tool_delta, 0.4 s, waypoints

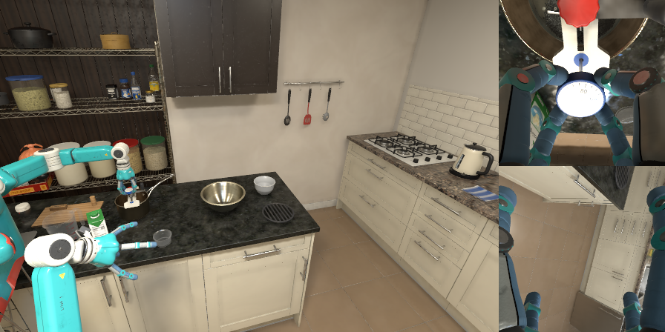R -320 543 549, 46 61 64, 87 -45 -19, 126, tips 0 -73 123, 72 0 123, 0 72 123, -72 0 123. L -598 699 1113, 1 100 -3, 42 2 91, 36, tips 0 23 123, 25 0 123, 0 -26 123, -24 0 123. Base. Camera 886, 1 44 90, 100 -1 0

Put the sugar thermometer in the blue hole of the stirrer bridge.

R500500500502501501500 L500501543499501500485t500484493i478499489m501524488r521499490 B499500500
